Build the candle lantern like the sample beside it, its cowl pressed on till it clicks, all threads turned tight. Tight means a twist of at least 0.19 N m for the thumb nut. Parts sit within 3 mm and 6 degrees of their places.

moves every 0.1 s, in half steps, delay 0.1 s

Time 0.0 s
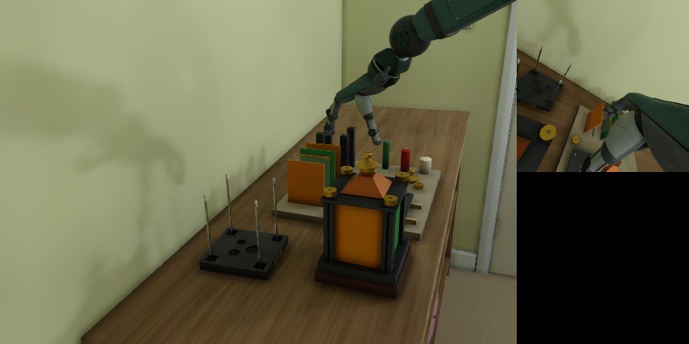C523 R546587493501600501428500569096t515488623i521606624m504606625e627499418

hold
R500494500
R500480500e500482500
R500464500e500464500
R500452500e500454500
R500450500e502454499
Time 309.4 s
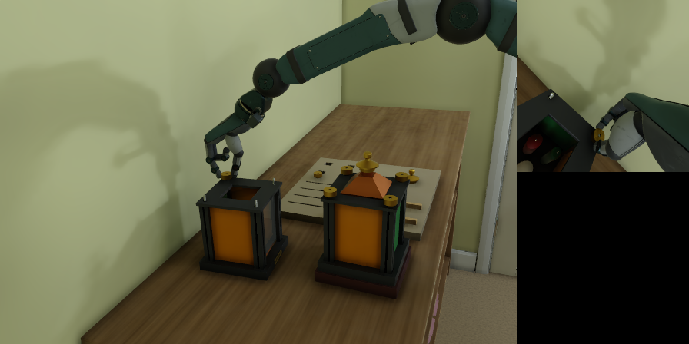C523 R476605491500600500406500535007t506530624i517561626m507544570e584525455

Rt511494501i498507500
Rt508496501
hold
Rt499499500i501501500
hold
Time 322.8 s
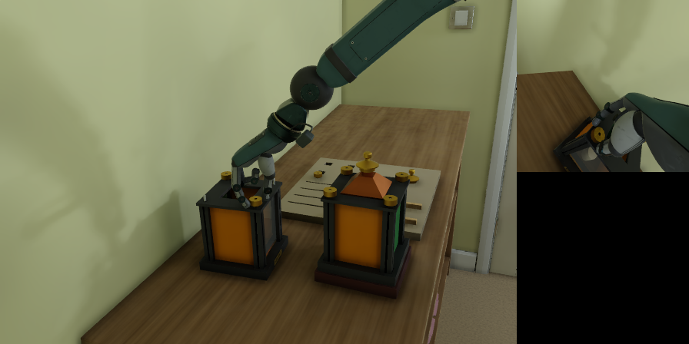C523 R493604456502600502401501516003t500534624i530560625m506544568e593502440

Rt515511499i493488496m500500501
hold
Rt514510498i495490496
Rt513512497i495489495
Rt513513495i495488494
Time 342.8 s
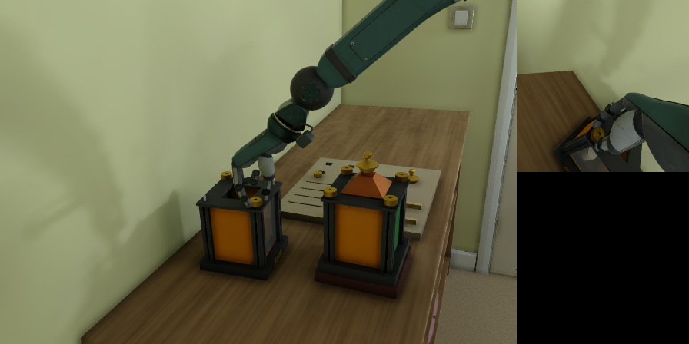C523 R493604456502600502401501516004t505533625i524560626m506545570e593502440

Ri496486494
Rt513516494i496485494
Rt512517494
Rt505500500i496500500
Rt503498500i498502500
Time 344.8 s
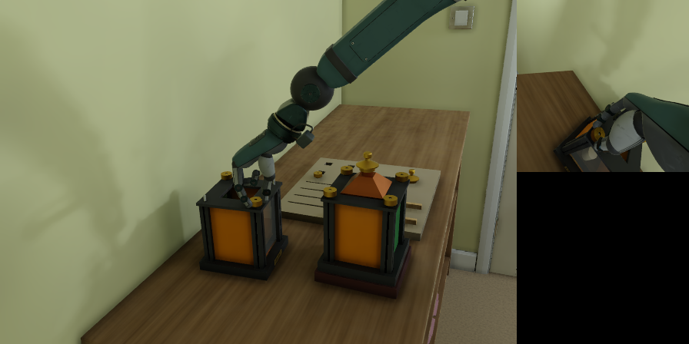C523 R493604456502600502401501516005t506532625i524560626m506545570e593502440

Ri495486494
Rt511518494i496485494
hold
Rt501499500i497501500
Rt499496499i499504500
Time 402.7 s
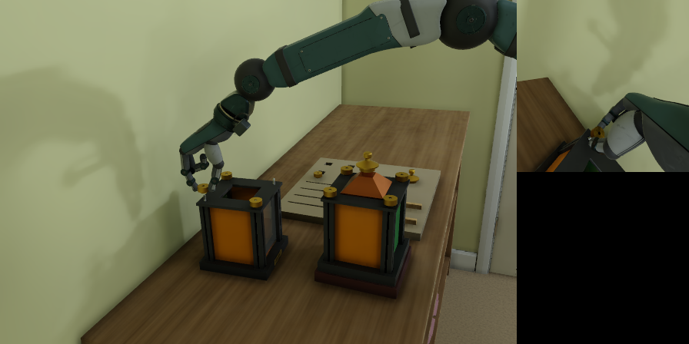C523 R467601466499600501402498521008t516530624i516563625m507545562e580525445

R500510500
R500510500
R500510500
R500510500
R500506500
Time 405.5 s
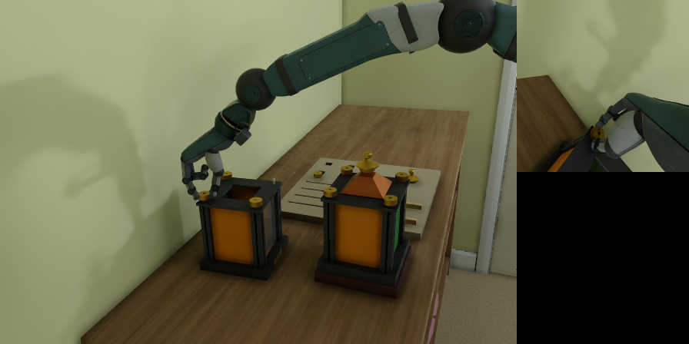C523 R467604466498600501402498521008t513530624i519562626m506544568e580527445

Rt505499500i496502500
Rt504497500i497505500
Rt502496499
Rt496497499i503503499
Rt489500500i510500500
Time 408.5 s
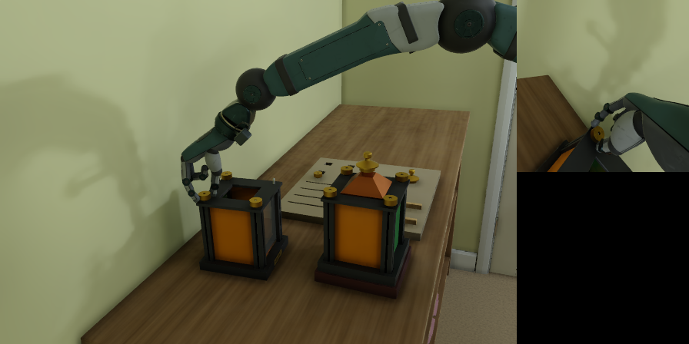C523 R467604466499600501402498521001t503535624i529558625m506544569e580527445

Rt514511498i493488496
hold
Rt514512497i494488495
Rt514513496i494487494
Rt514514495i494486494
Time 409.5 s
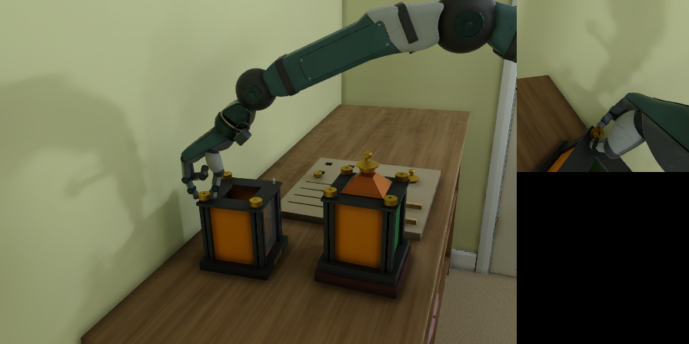C523 R467604466498600501402498521009t515530625i517563626m506544569e580527445

Rt503496499i498504500
Rt501497499
Rt495498500i504502500
Rt489502500i511499500
Rt485506500i515495500
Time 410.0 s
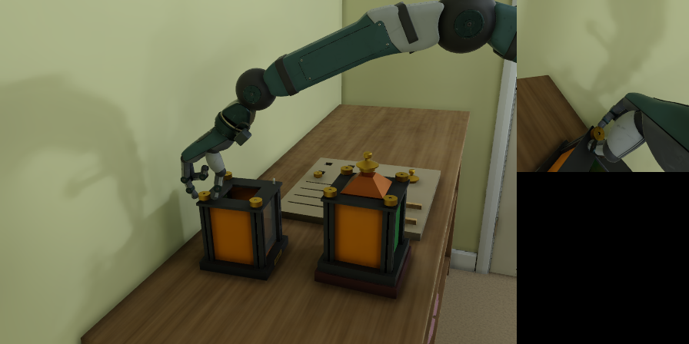C523 R467604466499600501402498521015t512526624i520567626m506544569e580527445

Rt488508500i512493500
Rt496510500i503491499
Rt506513499i495487497
Rt512516497i491484494
Rt514511498i493488495
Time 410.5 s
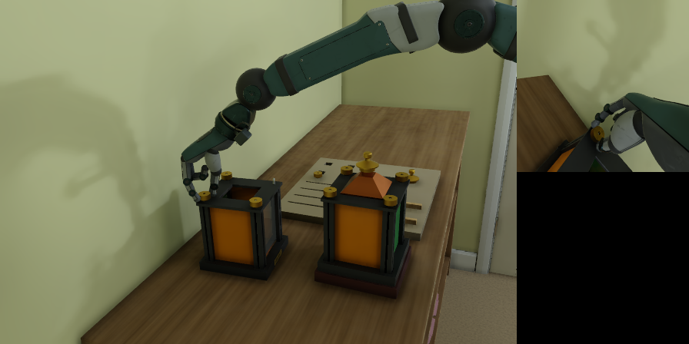C523 R467604466499600501402498521001t503535624i528558625m506544569e580527445

Rt514510498
Rt514511497
Rt513513496i494487495
Rt513514495i494486494
Rt513515495i494486494
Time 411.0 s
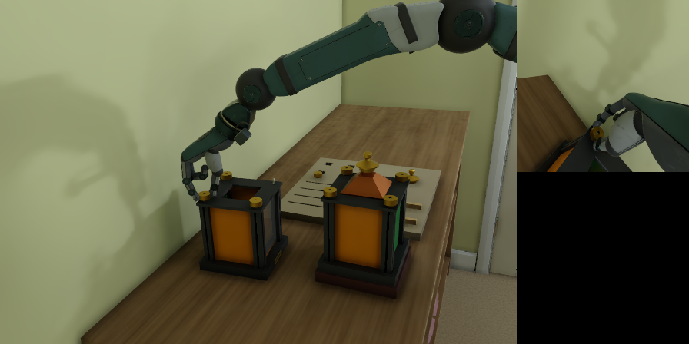C523 R467604466498600501402498521006t509531625i524561626m506544569e580527445

Rt512517494i495485494
hold
Ri498483494
Rt502500499i497501500
Rt502497499i498504500
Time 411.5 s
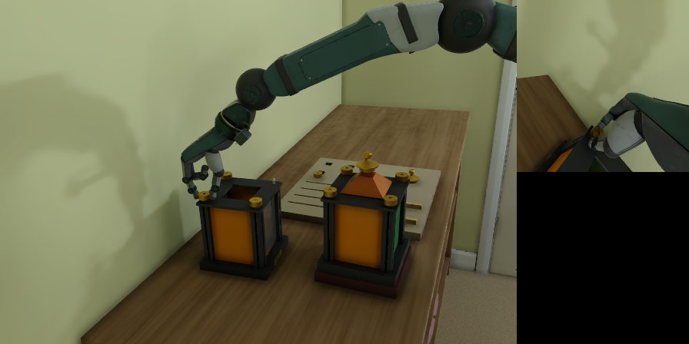C523 R467604466498600501402498521009t517530625i516563626m506544569e580527445

Rt501496499i498505499
Rt498497499i503503499
Rt491500500i509501500
Rt485504500i513496500
Rt485507500i513493500
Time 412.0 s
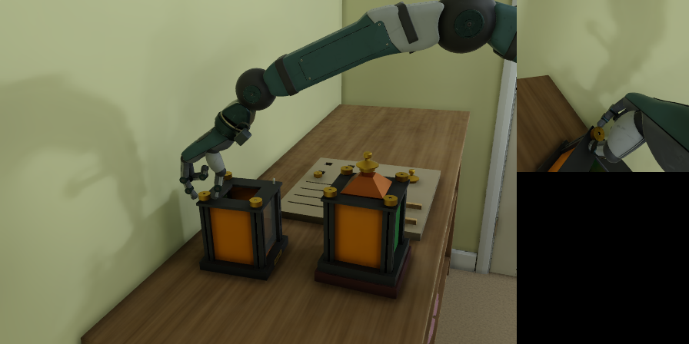C523 R467604466498600501402498521013t509527624i523566625m506544569e580527445

Rt492508500i507492500
Rt503512499i499489498
Rt511515498i493485496
Rt512515497i492485494
Rt513510499i493488496
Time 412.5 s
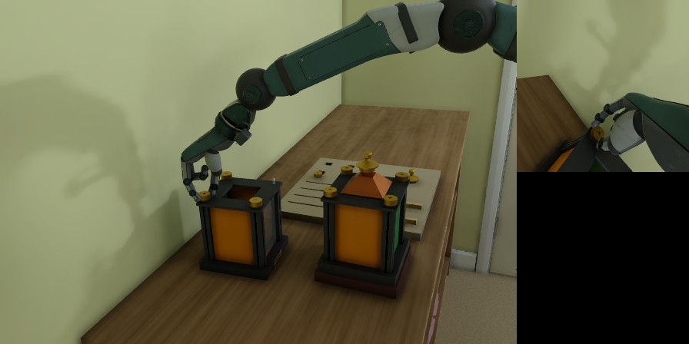C523 R467604466498600501402498521000t504536624i528557625m506544569e580527445

Rt514510498
Rt514511497i493488495
Rt514513496i494487494
Rt513514495i494486494
Rt513516494i495485494
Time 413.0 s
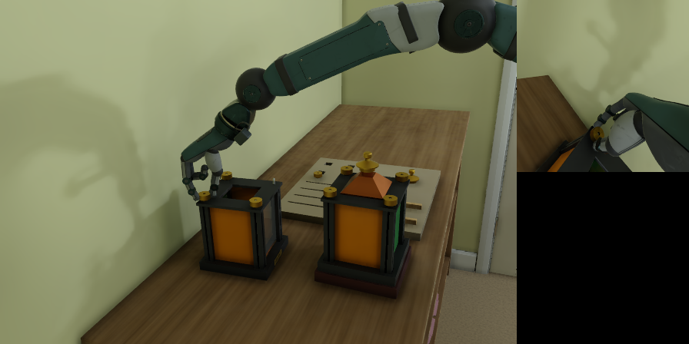C523 R467604466498600501402498521006t509532625i523561626m506544569e580527445

hold
Rt511518494i497484494
hold
Rt503498499i497503499
Rt502496499i499505499
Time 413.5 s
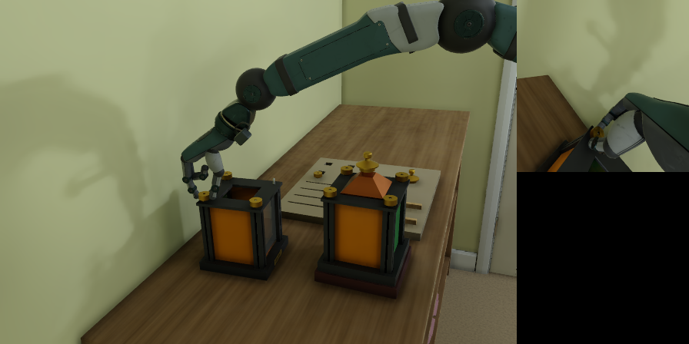C523 R467604466498600501402498521009t517530625i515563626m506544569e580527445

Rt499496499i500505499
Rt493498500i506502500
Rt487502500i512498500
Rt485506500i515494500
R500500500t489508500i510492500
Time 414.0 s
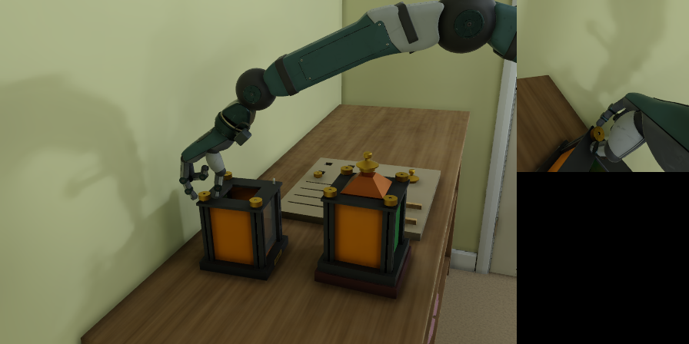C523 R467604466499600501402498521012t506528624i526565625m506544569e580527445

Rt499510499i502490499
Rt508514499i494486497
Rt513516497i492484495
Rt514511499i493488496
Rt514511498
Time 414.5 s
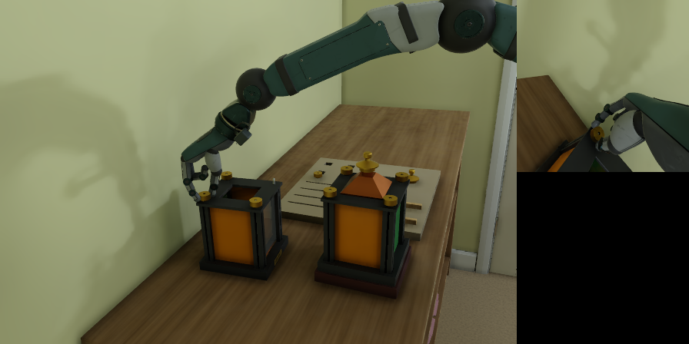C523 R467604466498600501402498521001t504535624i528558625m506544569e580527445

Rt513511497i493488495
Rt513513496i493487494
Rt514514495
Rt514515494i494486493
Rt513517494i495485494
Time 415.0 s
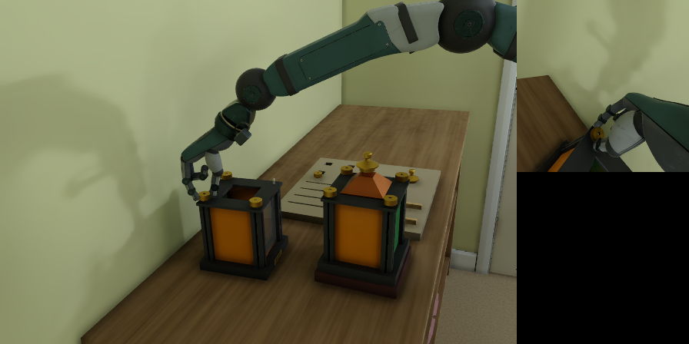C523 R467604466498600501402498521007t509531625i522562626m506544569e580527445

Rt512518494
hold
Rt504500499i498501500
Rt503497499i498503500
Rt502496499i499504499
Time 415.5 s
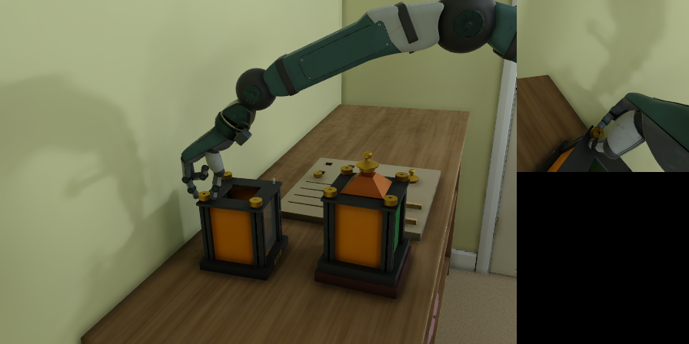C523 R467604466498600501402498521012t516528624i515565626m506544569e580527445

Rt497498500i503502500
Rt490501500i510500500
Rt485505500i514495500
Rt486507500i513493500
Rt494509500i505491499
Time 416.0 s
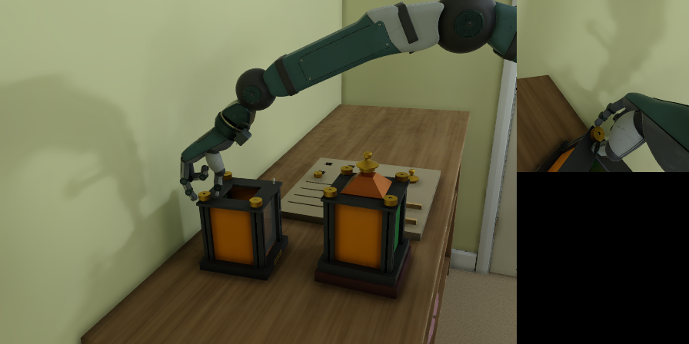C523 R467604466499600501402498521009t503530624i529563626m506544569e580527445

Rt505513499i497488497
Rt512516497i492484495
Rt515511498
Ri493488496
hold
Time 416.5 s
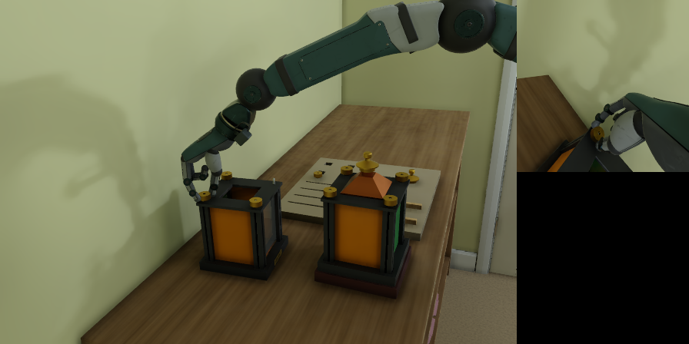C523 R467604466498600501402498521002t505534625i528558626m506544569e580527445

Rt513513496i493487494
Rt513514495
Rt513515494i494486493
Rt512517494
Rt511518494i495484494
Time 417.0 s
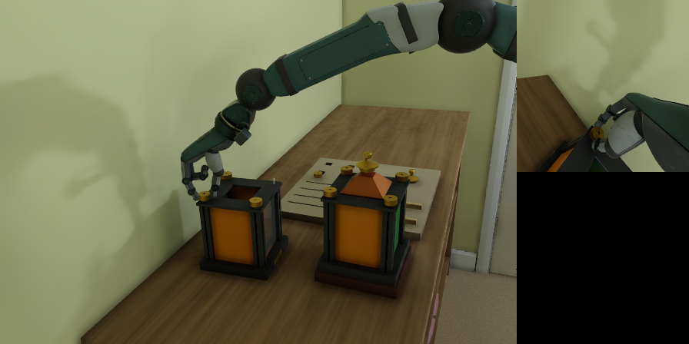C523 R467605466498600501402498521008t512531624i521562625m506544569e580527445

hold
Rt504500499i496501500
Rt502497499i499503500
Rt501496499i499505500
Rt499497500i502503500
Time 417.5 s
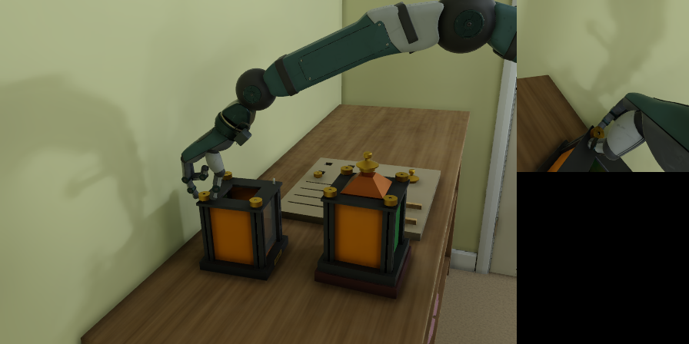C523 R467605466498600501402498521012t518528624i515566626m507544569e580527445

Rt492499500i507501500
Rt486503500i513497500
Rt485507500i514494500
Rt491508500i509492499
Rt500511499i500489498
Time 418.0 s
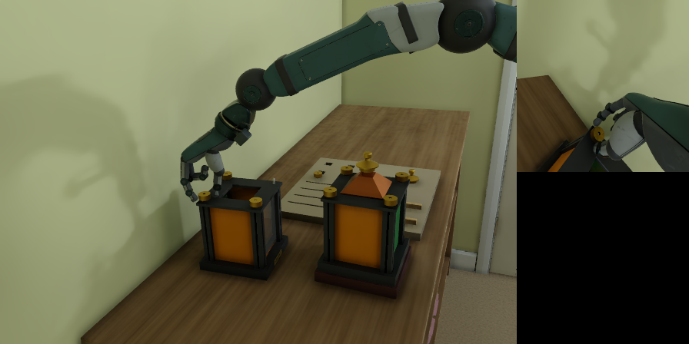C523 R467604466498600501402498521007t502531624i530562626m506544569e580527445

Rt509515498i493485496
Rt512516497i491484495
Rt514510499i494489496
Rt513510498i494489495
Rt514511497
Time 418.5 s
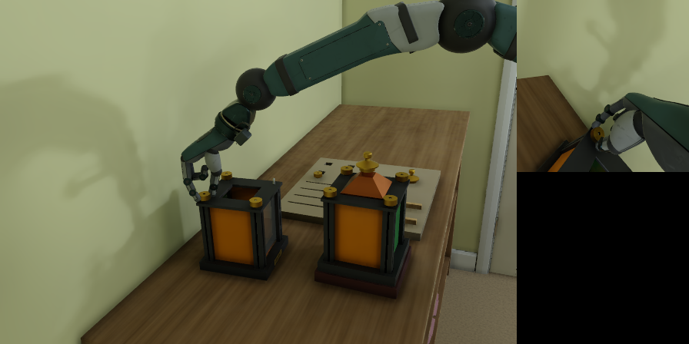C523 R467604466498600501402498521002t505534625i527558626m506544569e580527445

Rt514513495i494488494
Ri494487494
Rt513515494i494486494
Rt512517494i495485494
hold
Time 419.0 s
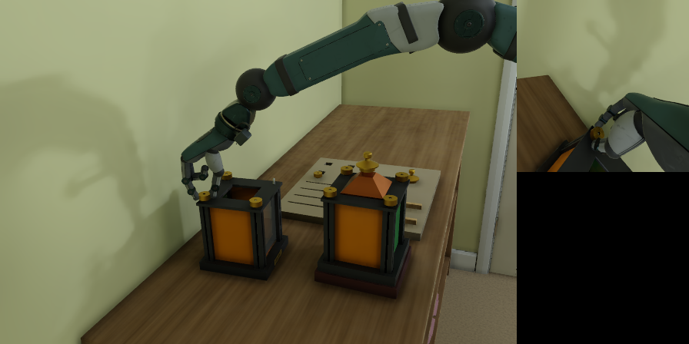C523 R467604466498600501402498521008t512530624i520562626m506544569e580527445

Rt509518494i498483494
Rt504499500i497502500
Rt503496500i498505500
Rt500496500
Rt494498500i505502500
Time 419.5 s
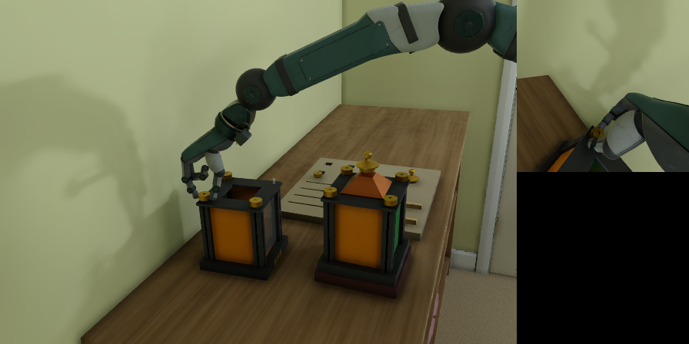C523 R467604466498600501402498521013t518527625i515566625m507544569e580527445

Rt488501499i511499500
Rt485505499i515495500
Rt488508500i511493500
Rt497510500i504491499
Rt506513499i496487497
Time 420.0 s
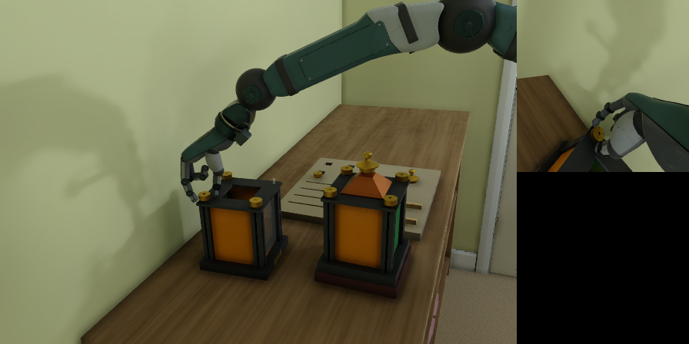C523 R467604466499600501402498521004t502533624i530560626m506544569e580527445

Rt512516497i492484495
Rt514511498i493487496
hold
Rt513511497i493488495
Rt513512496i493487494
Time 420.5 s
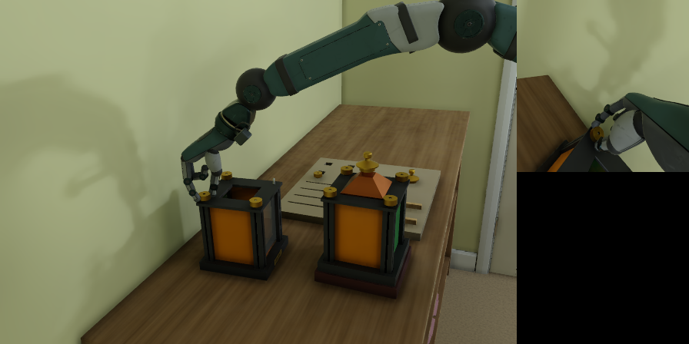C523 R467604466498600501402498521003t506534625i527559626m506544569e580527445

Rt514514495i493487493
Ri494486493
Rt514516494
Rt512518494i496484494
hold
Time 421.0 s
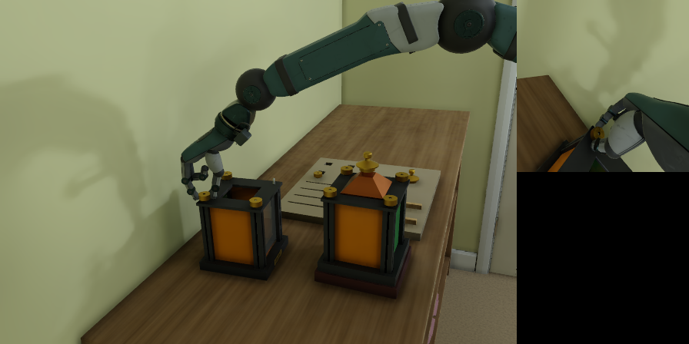C523 R467605466499600501402498521009t513530625i519563625m506544569e580527445

Rt504500499i496500500
Rt503497499i498503500
Rt502496500i499504500
Rt498497500i503503500
Rt491500500i509500500
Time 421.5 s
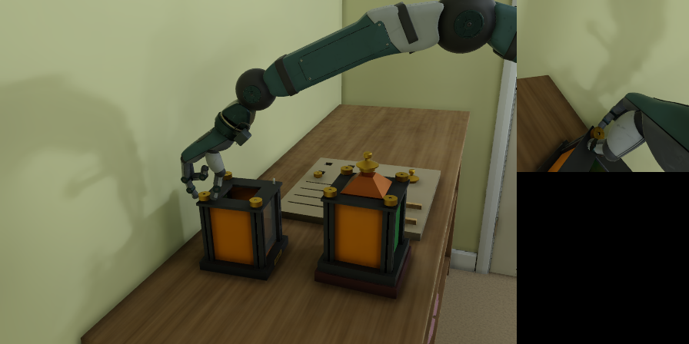C523 R467604466498600501402498521014t517526624i516567626m507544569e580527445

Rt485504500i513496500
Rt485507500i513493500
Rt493509499i507492499
Rt503512499i499489498
Rt511515498i493485496
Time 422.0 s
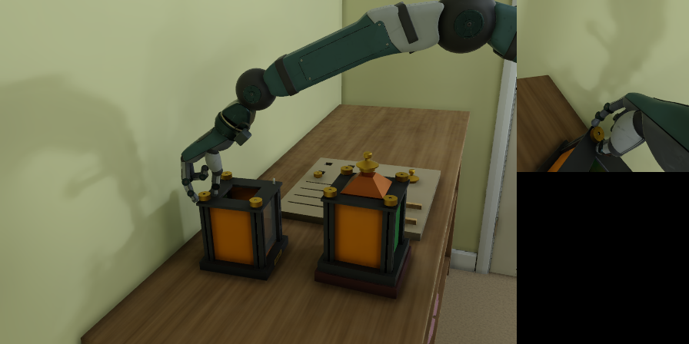C523 R467604466499600501402498521002t502534624i530559625m506544569e580527445

Rt512516497i492484494
Rt514511498i493488495
Ri493488495
Rt514512496i493488494
Rt514513496i493487494
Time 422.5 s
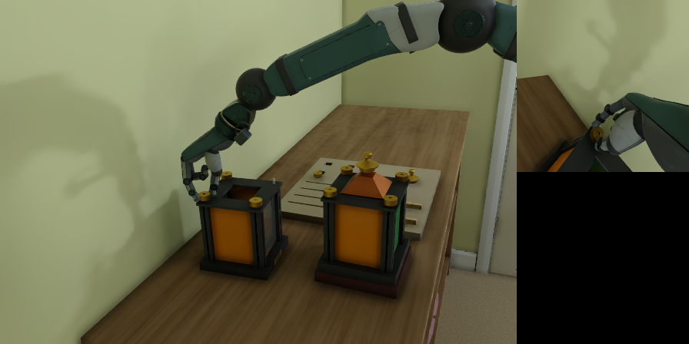C523 R467604466498600501402498521004t506533625i526559626m506544569e580527445

Rt514514495i493486494
Rt514516495
Rt513517494i495484494
hold
Rt510519493
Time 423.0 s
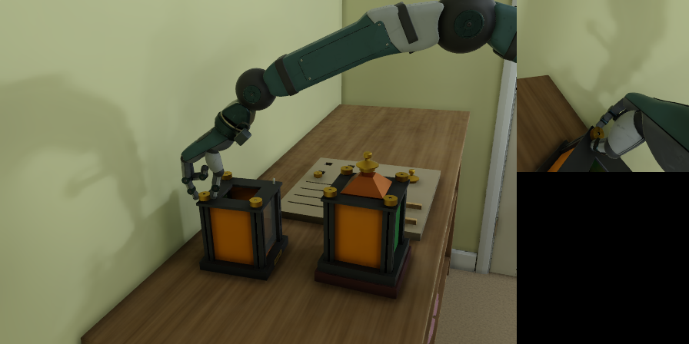C523 R467604466498600501402498521009t515530625i516563626m506544569e580527445

Rt503499499i499502499
Rt500495500i499505500
Rt497496500i501504500
Rt492498500i506502500
Rt486502500i512498500
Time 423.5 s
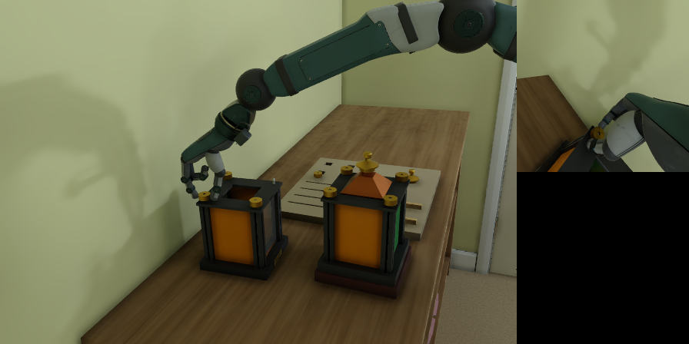C523 R467604466498600501402498521014t516526624i517567626m507544569e580527445

Rt485506500i515494500
Rt489508500i510493500
Rt499511499i502490499
Rt508514498i494486496
Rt513516497i492484495
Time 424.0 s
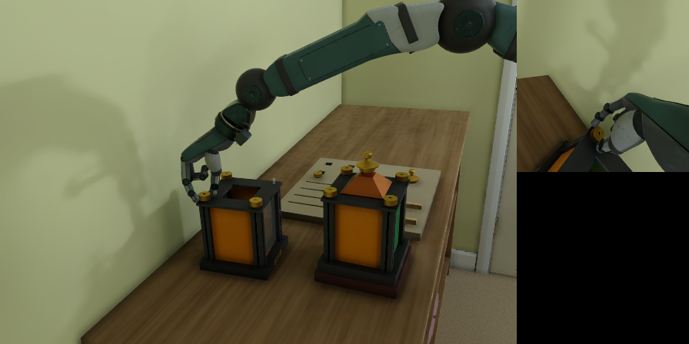C523 R467605466499600501402498521000t503536624i529557625m506544569e580527445

Rt514510498i493488496
hold
Rt514511497i494488495
Rt513512496i494487494
Rt513514495i493487494
